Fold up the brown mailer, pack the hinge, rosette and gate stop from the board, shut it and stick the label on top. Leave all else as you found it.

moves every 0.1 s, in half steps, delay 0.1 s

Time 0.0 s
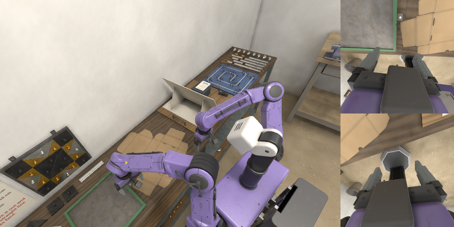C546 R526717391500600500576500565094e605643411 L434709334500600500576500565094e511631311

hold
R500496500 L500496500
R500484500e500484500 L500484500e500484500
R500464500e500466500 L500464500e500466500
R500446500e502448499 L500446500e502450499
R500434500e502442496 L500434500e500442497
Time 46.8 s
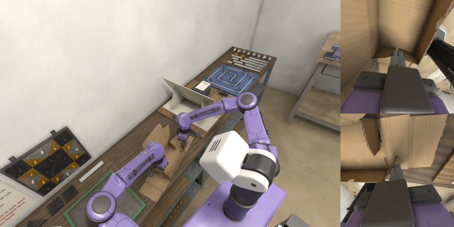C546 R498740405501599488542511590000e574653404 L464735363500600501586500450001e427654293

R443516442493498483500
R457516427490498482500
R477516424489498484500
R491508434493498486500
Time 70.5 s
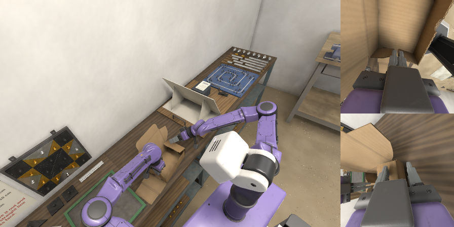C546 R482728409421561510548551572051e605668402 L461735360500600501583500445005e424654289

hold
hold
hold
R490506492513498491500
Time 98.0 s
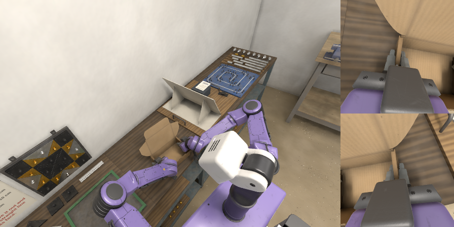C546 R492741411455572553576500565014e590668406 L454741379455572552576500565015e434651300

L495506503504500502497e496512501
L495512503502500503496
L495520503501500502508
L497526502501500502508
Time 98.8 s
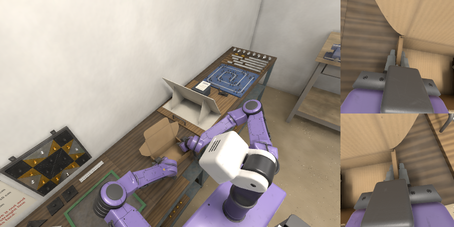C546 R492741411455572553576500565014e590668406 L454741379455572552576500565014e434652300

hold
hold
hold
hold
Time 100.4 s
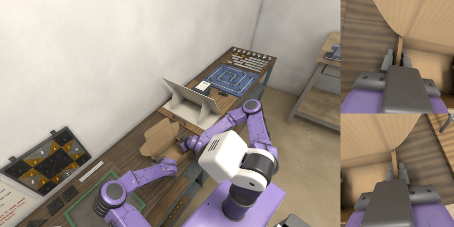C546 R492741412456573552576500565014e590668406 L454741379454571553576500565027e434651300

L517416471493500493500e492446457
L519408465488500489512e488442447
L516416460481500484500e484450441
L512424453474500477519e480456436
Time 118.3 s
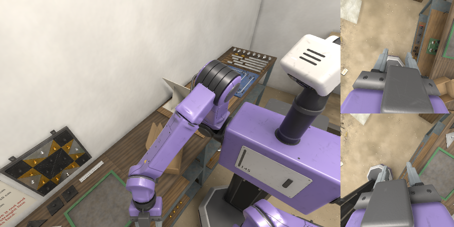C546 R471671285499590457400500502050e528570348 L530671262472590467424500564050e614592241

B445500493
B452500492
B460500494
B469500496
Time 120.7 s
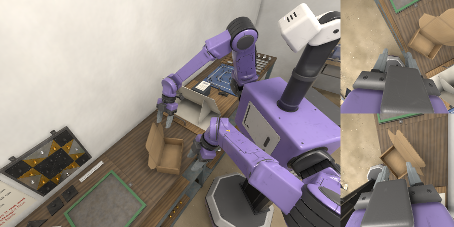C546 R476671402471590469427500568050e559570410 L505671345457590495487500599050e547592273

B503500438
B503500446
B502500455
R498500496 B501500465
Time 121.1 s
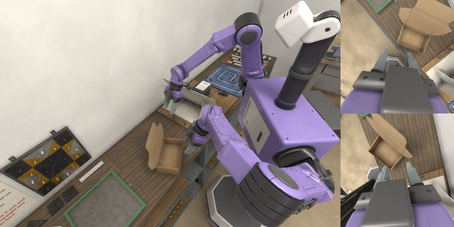C546 R483671423466590474440500580050e565570417 L501671362457590502504500600050e532592284

L501498497 B501500475
B501500486
R500498496 L500500496500498500500
hold
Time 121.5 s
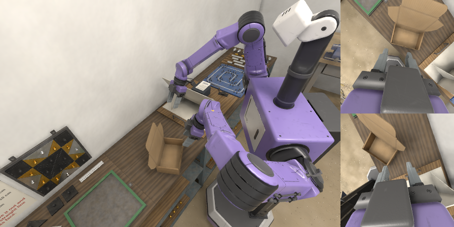C546 R486671431464590476445500584050e567570419 L501671369457590505511500599050e528592287

hold
hold
hold
hold
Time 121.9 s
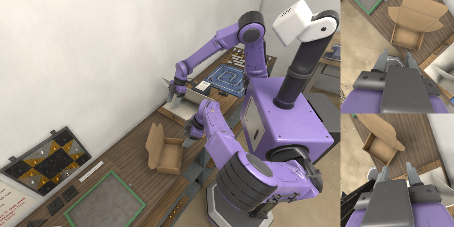C546 R486671430464590476445500583050e567570419 L501671368457590504510500600050e528592287

R499502503
R499504506503502501500
R499508513507502503500
R498514523510504505500
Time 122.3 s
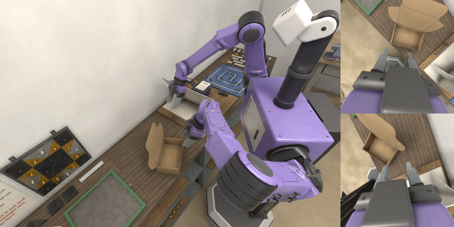C546 R486671431464591477445500584050e567570418 L501671368457590504510500600050e528592287

R499520534514506507500e497502502
R500526543520510508500e495502503
R500530555525512510500e493502504
R504534564531514511500
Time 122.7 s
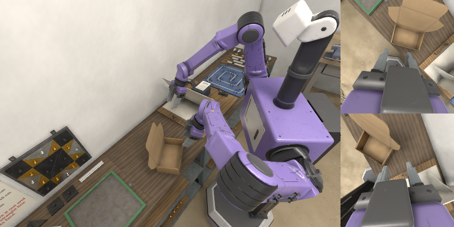C546 R486675436460591486448491585050e566570419 L501671368457590504510500600050e528592287

R510534577535516510500
R515532588541518511500
R524528602545520511500
R532522615550524510500
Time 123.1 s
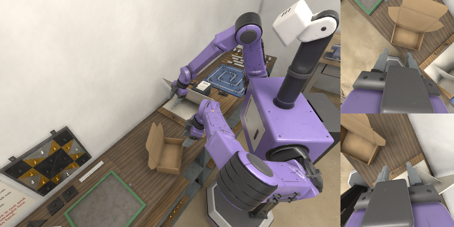C546 R487680448454589507457471586050e564571419 L501671368457590504510500600050e528592287

R546512632554532510500
R565498654559544509500e488504510
R588482674558562508500e490502514
R611468681549576506500e493500519
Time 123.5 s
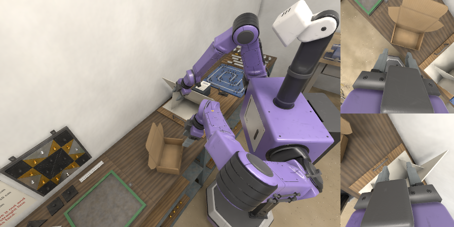C546 R494682469454579540474445580050e563571421 L501671368457590504510500600050e528592287

R630462673534590504500e497500521
R644466654518598505500e501498523
R652474630504602507500
R657484605495604510500
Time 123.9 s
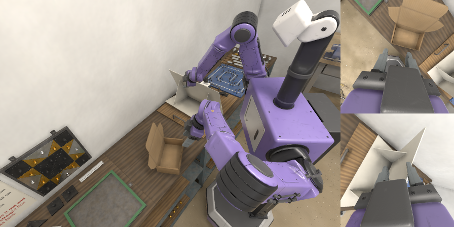C546 R514676496478568570512431571051e563571425 L501671368457590505510500600050e528592287

R659498578484604513500e507496533
R657512553477604515500e509496535
R647522531472600519500e510498537
R633530509467598522500e511498538
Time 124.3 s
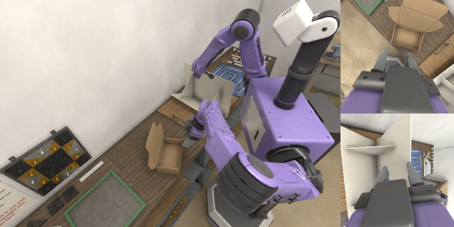C546 R538673508513571569552436556053e565570429 L501671368457590505510500600050e528592287

R613532493465592523500e514496539
R593524477464588526500e516494535
R573522466465582527500e516496532
R556520461465576530500e514498529
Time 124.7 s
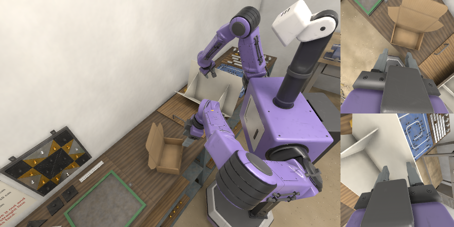C546 R556678507532585542582453532050e567569435 L501671369457590504510500600050e528592287

R535520463466568532500e513498527
R520518468469562532500e514498525
R506514472471556533500e513498523
R497508478474550534500e511500521
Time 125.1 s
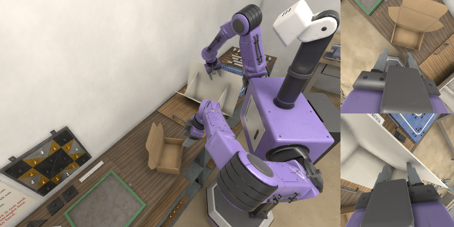C546 R562681501527595514596472505050e569569439 L501671368457590504510500600050e528592287

R491502482479544533500e512500518
R487500487482538531500e511500517
R484498494485532529500e509500513
R484498498489528524500e506500513
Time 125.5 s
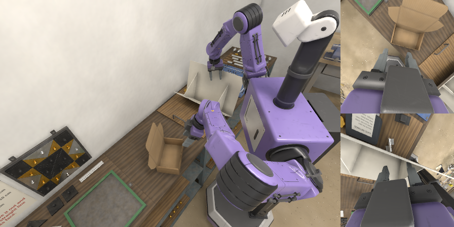C546 R561682498511599498598489484050e571569441 L501671368457590504510500600050e528592287

R487496502492522520500e507500510
R489498502494516516500e505500508
R494498502495510510500
hold
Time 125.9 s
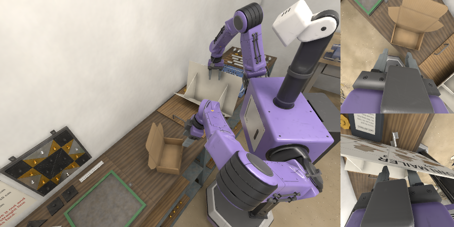C546 R559681498499600492596499473050e572569443 L501671368457590504510500600050e528592287

hold
hold
hold
hold
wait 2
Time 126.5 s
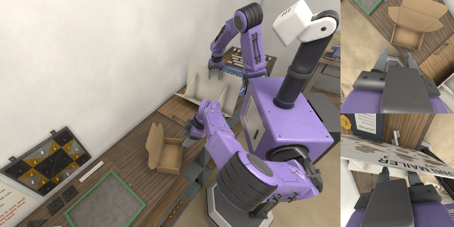C546 R559681498498600491596500471050e572569443 L501671368457590504510500600050e528592287

R500502500
hold
hold
hold
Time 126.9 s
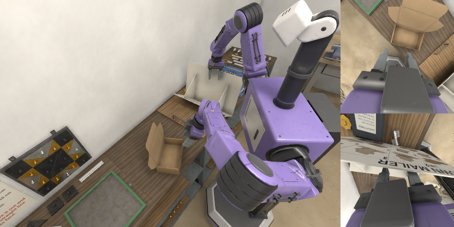C546 R559681498498600491596500471050e572569443 L501671368457590504510500600050e528592287

R481500482e477502477
R464500464e455506453
R448500446e436512432
R442498440e436516425
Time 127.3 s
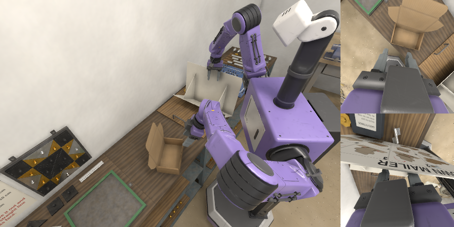C546 R555681494498600491596500471050e567570438 L501671369457590504510500600050e528592287

R439500440e451514429
R440500441
R441502443
R443500442
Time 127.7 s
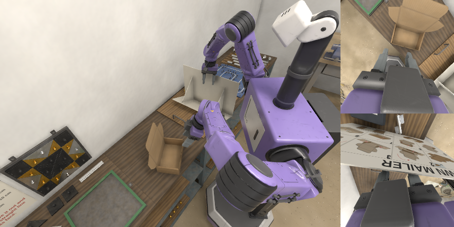C546 R545682485498600492596499471050e560572427 L501671368457590504510500600050e528592287

R440500441
R440498441
R440500441e506500465
R443500442
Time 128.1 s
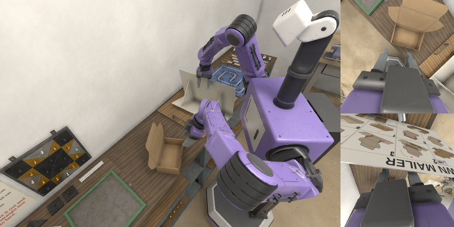C546 R535682476498600492596499471050e559573420 L501671368457590504510500600050e528592287

R447500449
R453498454
R460498461
R465498465
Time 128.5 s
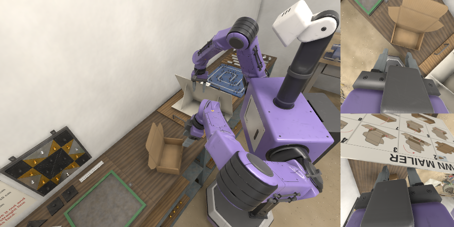C546 R528682468498600492596499471050e560574415 L501671368457590504510500600050e528592287

R469500470
R471498471e504498492
R474498474e508496497
R474492474500496500500e513494498
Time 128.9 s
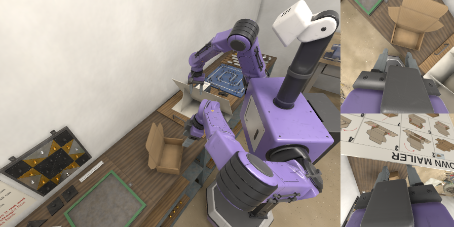C546 R523682463498600491596500471050e560574414 L501671368457590504510500600050e528592287

R477474479502488496500e521492498
R481454486505476490500e526488495
R488448493509466485500e525488498
R496454501510458482497e520488508
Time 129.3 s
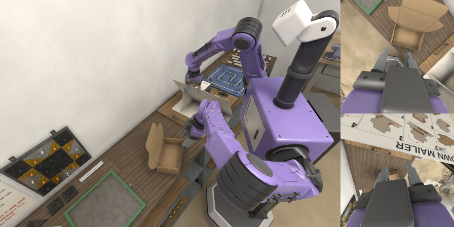C546 R520676461503600494598496481050e564572413 L501671368457590504510500600050e528592287

R502468506512448478500e508494509
R506480513512442475500e498500504
R508488516515436471500e494502509
R510494519515434471496e493502507
